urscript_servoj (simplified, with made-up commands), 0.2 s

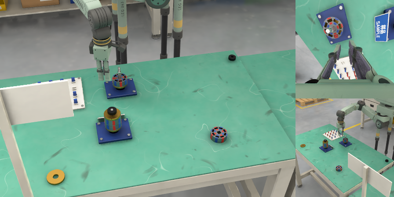R joints 97 106 -84 111 -73 90 -56, 577 -285 105, 0 0 -100, 95 -32 0, 23. Torso joints 618. Base. Camera 1831 -388 1088, -73 16 -67, 21 98 0
servoj([1.6873, 1.8480, -1.4591, 1.9363, -1.2741, 1.5716, -0.9800])
rq_move(206)
set_torso([0.618])
set_base([0.000, 0.000, 0.0000])

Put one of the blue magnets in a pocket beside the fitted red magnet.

servoj([1.6956, 1.8576, -1.4803, 1.8940, -1.2723, 1.5617, -0.8602])
set_base([0.000, 0.000, -0.0001])
